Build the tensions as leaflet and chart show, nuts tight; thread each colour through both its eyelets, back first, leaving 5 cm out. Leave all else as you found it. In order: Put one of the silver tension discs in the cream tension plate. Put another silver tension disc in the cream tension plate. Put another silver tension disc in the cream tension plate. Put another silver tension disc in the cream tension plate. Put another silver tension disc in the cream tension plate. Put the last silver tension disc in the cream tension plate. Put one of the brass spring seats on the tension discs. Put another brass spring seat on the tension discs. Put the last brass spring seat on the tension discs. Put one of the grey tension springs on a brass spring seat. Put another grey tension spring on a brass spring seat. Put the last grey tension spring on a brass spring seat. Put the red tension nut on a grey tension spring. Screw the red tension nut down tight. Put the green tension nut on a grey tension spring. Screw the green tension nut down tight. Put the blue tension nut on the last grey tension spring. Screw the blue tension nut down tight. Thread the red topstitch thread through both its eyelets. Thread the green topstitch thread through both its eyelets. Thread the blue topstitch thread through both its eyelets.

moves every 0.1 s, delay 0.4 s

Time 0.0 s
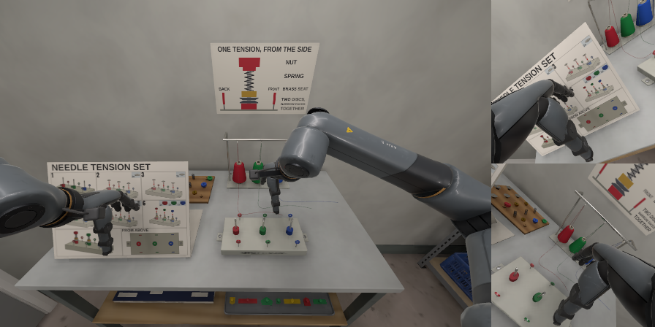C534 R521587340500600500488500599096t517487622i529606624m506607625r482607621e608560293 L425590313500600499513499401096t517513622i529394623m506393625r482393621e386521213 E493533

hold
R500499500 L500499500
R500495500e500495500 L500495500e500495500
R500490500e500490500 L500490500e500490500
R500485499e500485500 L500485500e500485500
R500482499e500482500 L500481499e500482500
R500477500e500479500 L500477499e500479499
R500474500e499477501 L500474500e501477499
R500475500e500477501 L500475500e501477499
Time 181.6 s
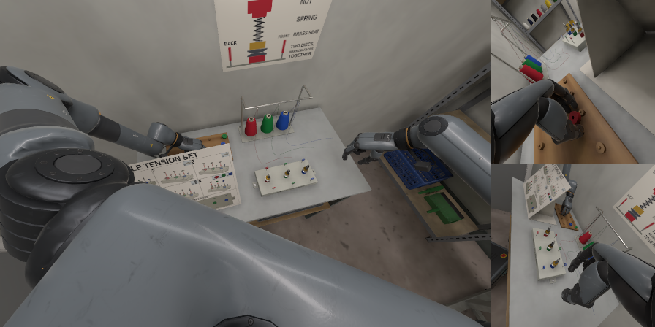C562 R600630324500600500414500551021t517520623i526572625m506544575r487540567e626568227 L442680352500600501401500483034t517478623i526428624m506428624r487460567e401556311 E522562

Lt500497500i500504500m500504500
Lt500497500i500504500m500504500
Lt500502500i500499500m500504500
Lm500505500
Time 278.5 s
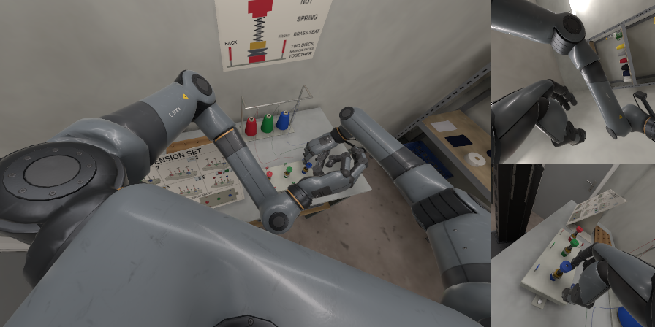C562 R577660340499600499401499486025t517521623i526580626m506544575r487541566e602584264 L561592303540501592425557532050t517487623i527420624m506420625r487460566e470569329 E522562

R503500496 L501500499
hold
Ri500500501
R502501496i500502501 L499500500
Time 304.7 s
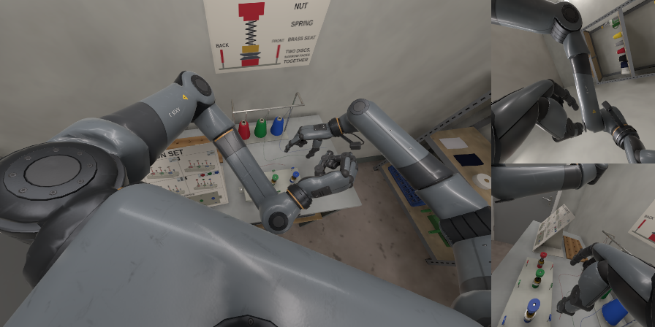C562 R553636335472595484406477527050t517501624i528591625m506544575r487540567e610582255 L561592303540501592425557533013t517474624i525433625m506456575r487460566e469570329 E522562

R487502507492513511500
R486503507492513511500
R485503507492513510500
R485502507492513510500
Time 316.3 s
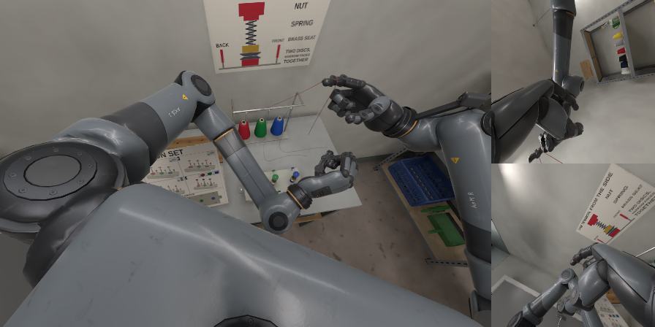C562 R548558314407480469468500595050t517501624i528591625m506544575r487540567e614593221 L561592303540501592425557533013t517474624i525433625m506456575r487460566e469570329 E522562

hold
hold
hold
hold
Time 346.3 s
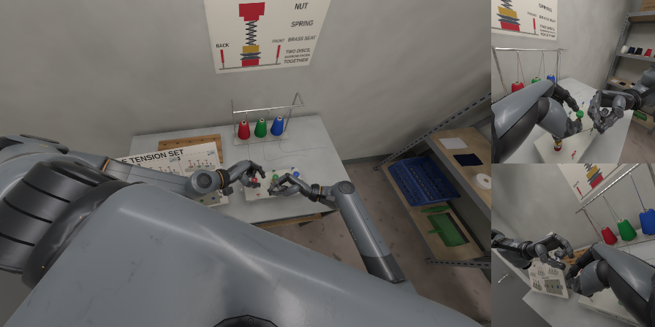C562 R527647299409528469466492594000t516542623i524551624m506544569r487541561e590613207 L512644304568571483463514408008t516471623i525436625m506456575r487459567e391577286 E522562

hold
hold
L508504500495495501500
L515508501490491502500
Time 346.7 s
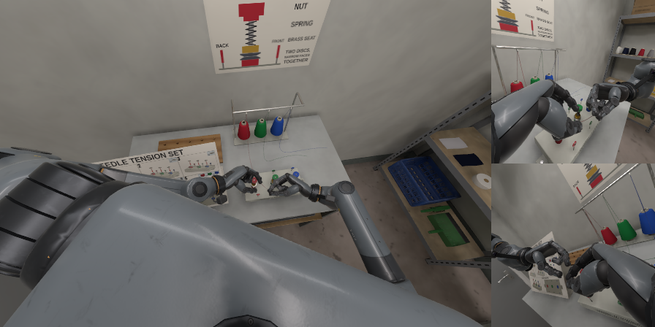C562 R527648298409528469466492594000t516542623i524551624m506544569r487541561e589613206 L511646302569571483461516409008t516471623i525436625m506456575r487459567e390577284 E522562

L518511500489490503500
L518513498490490503500t500498500i500502500
L516514497494494502500r500500499
L513513496t501496499i500503499m500500498r500500497
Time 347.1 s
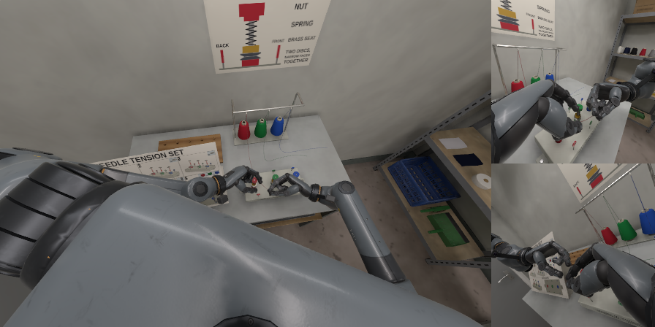C562 R527648298409528469466492594000t516542623i524551624m506544569r487541561e590613207 L513647302569570483465511407008t516471623i525436625m506456575r487459567e393581284 E522562

L508508498t501500500i500501500m500499500r500501500
Lt501497499i500503499m500500499r500500499
Lt500498500m500500498r500500499
Lt499500501i500500501m500500501r500500501
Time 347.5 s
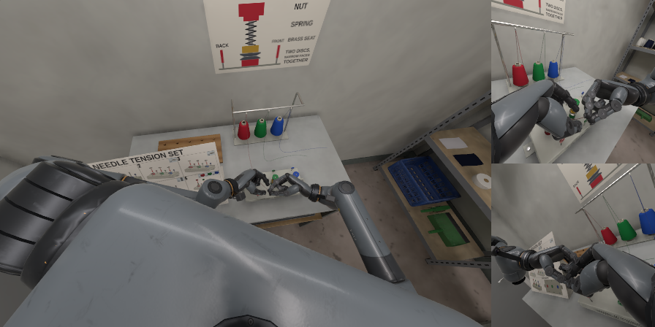C562 R527648298409528469466492594000t516542623i524551624m506544569r487541561e589613207 L520653302569570482475499403006t517469623i525438625m506456575r487459567e399590285 E522562

Lt499498501i500502501
Lt500497501m500500502
Lt500495500i499505500
Lt500495500i499505500
Lt500495500i500505500
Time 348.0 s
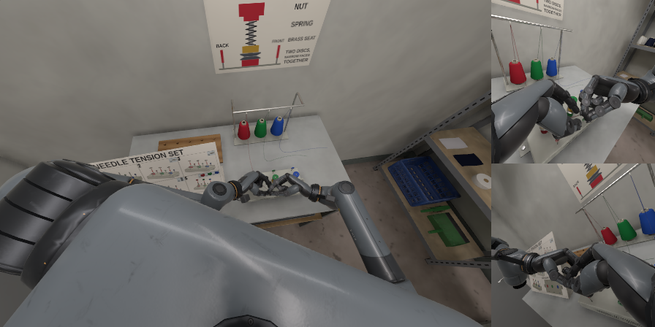C562 R527648298409528469466492594000t516542623i524551624m506544569r487541561e589613207 L522654301569570482475499403003t517467623i525440625m506456574r487460566e399591285 E522562

Lt500495500i499506500
Lt500497499i499504499
Lt500495498i499506498m500500497r500500498
Lr500500497
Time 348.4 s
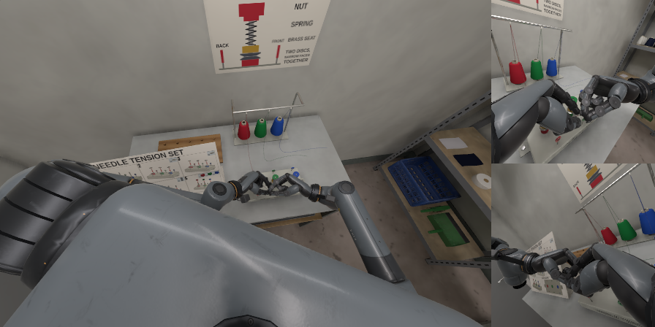C562 R527648298409528469466492594000t516542623i524551624m506544569r487541561e589613207 L522654301569570482475499403000t517462624i524445625m506456575r487460567e399591285 E522562

Lm500500497
Lm500500497r500500497
Lm500500497
Rt501499500i500501500m500500501r500499501 Lr500499498
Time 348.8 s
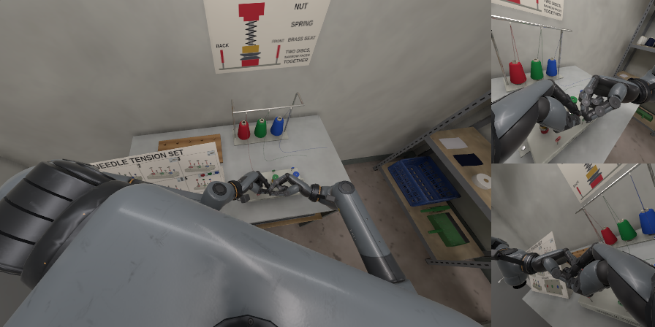C562 R527648298409528469466492594000t516542623i524551624m506544569r487541561e589613207 L522654301569570482475499403000t517459623i524449625m506456574r487460566e399591285 E522562

Rt501493501i501506501m500500504r500499503
Rt501490501i501510501m500500506r500499505 Lr500499499
Ri501509501
hold
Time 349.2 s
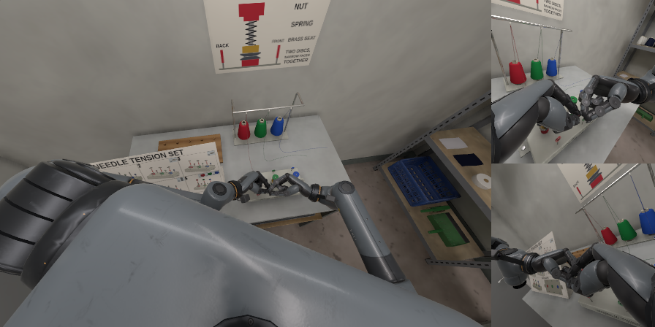C562 R527648298409528469466492594000t516541623i524551624m506544569r487541562e589613207 L522654301569570482475499403000t516458623i524449625m506456570r487460562e399591285 E522562

hold
hold
hold
hold
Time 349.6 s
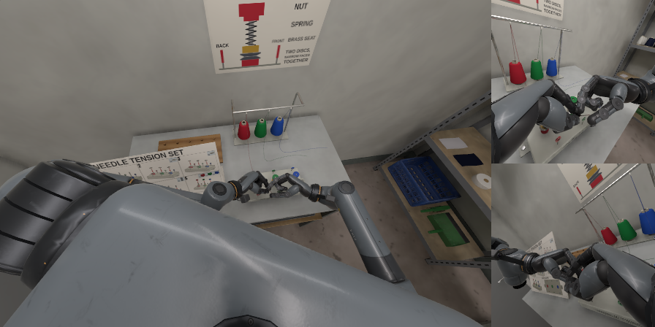C562 R527648298409528469466492594004t517532624i525561625m506544575r487540566e589613207 L522654301569570482475499403000t516458623i524449625m506456569r487459561e399591285 E522562

R502499501
R511493504
R520488505499500501500
R521491497494503502500
R519499488489506503500
R516503483486508504500
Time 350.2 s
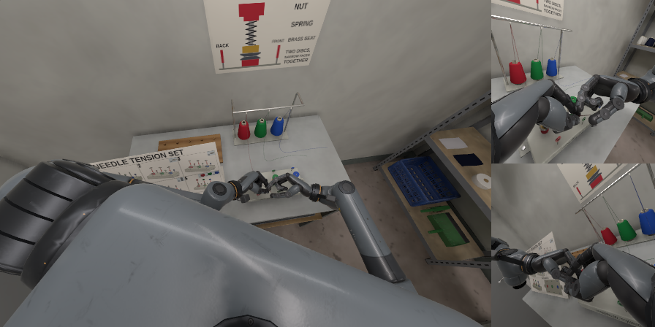C562 R529646299409528469466492594004t517532624i525562625m506544575r487540566e590612207 L522654301569570482475499403000t516458623i524449625m506456569r487459561e400591285 E522562

R513504483484508505500 L500499499501500501500
R511505485483508505500 L500499500503503504500
R509505489483508504500 L501500502505508508500e505493520
R506506491483507503500 L502500504507510511500
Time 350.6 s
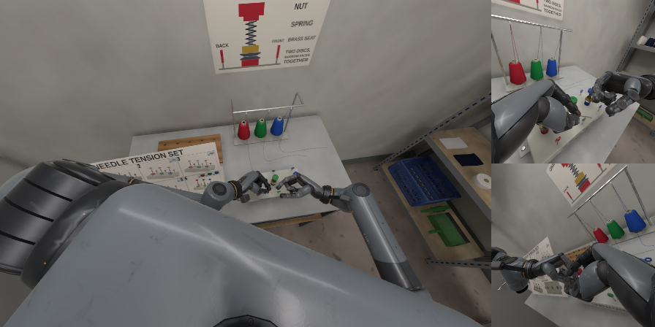C562 R537644296406520473473504596004t517532624i525562625m506544575r487540566e593609200 L522654301569570482475499403000t516458623i524449625m506456569r487459561e399591285 E522562

R504507494483507503500 L503500504508511511500
R501507495483507503500 L502500502509512511500
R499507494482507503500 L501501502509513512500
R498507495482507503500 L501501502508513512500
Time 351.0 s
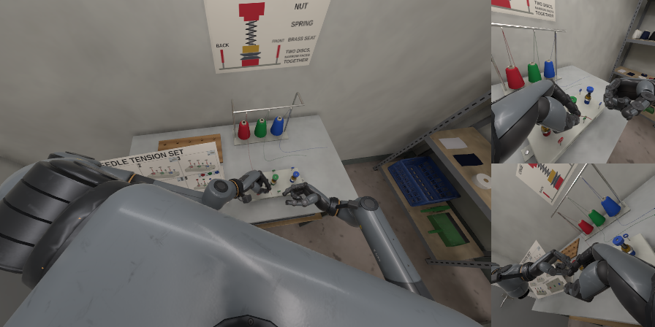C562 R541646291402508481484528595004t517532624i525562625m506544575r487540566e595606193 L522654302559578481466503406000t516458623i524449625m506456569r487459561e401589292 E522562

R497508497483508502500 L502501503508512511500e513489524
R496508499483508502500 L502502503508512511500
R495509499483508502500 L502502503508513511500
R494509499483508502500 L502501502508513511500
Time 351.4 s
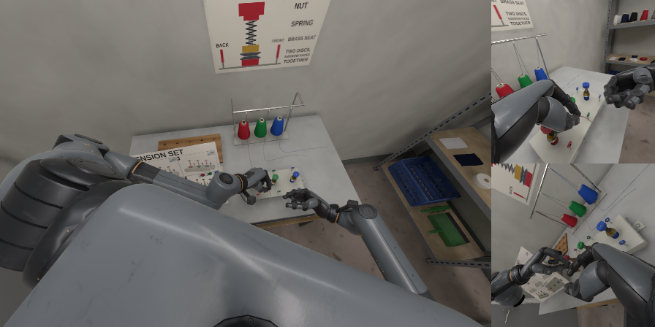C562 R541649289400499491492551585004t517532624i525562625m506544575r487540566e597603189 L522655303541589482448507415000t516458623i524449625m506456569r487459561e405585301 E522562

R494509498483508502500e507493500 L502501502508512511500
R493509499483508502500 L502501502508513511500
R493509499483509502500 L502501502507513511500
R493510499483509501500 L501500502507512511500
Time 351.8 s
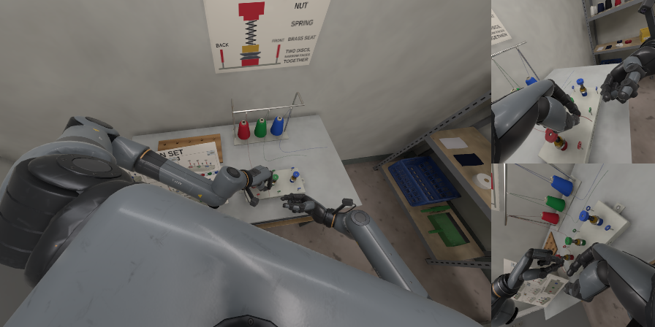C562 R539653288400495504499572570004t517532624i525562625m506544575r487540566e598600187 L522656304523597488432507427000t516458623i524449625m506456569r487459561e411581310 E522562

R492510498483509501500 L501499502508513511500
R491510499484509501500 L501499502508513511500
R491510499484510501500 L501500502508513511500e521489516
R491510498484511501500 L501499501508513511500
